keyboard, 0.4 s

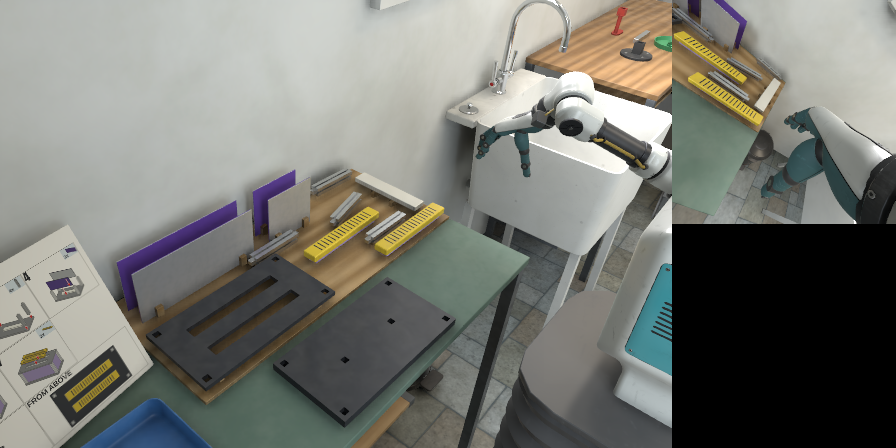R 407 675 1161, 0 100 0, -75 0 66, 96, tips 15 -12 123, 21 106 124, 4 106 125, -13 107 122, -28 104 102. Base. Camera 1742, 2 60 80, 100 -4 0

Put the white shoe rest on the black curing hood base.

> d1 s1 B -21 -64 8.2
